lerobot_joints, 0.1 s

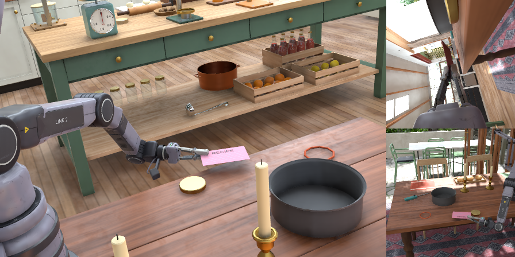R joints -49 100 45 -90 90 56, 501 266 793, 75 -67 0, 0 0 -100, 1. Camera 68 -736 1394, 34 84 -43, 90 -43 -11
{"j1.pos": -48.5, "j2.pos": 100.4, "j3.pos": 45.0, "j4.pos": -89.8, "j5.pos": 90.2, "j6.pos": 55.6, "grip.pos": 1}

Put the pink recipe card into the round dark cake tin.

{"j1.pos": -47.6, "j2.pos": 92.6, "j3.pos": 56.6, "j4.pos": -90.1, "j5.pos": 89.1, "j6.pos": 58.5, "grip.pos": 0}
